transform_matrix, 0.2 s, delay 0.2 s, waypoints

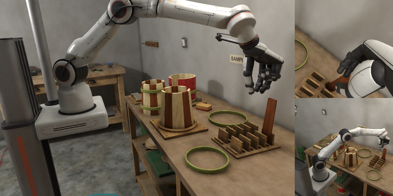R 764 -325 241, -3 1 -100, 99 10 -3, 22, tips 21 45 177, 34 88 178, 9 88 178, -14 57 94, -31 56 85. Base. Camera 126 -1004 494, 25 92 -30, 96 -29 -8
matrix: -0.096 0.995 -0.028 0.764 0.995 0.096 0.008 -0.325 0.011 -0.027 -1.000 0.241; gripper: 0.022; thumb: 0.021 0.045 0.177; index: 0.034 0.088 0.178; middle: 0.009 0.088 0.178; ring: -0.014 0.057 0.094; little: -0.031 0.056 0.085
base: 0.000 0.000 0.000

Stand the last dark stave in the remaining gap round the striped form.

matrix: -0.013 1.000 -0.007 0.801 1.000 0.013 0.000 -0.358 0.000 -0.007 -1.000 0.236; gripper: 0.023; ring: -0.014 0.057 0.093; little: -0.030 0.056 0.083
base: 0.001 0.000 -0.001
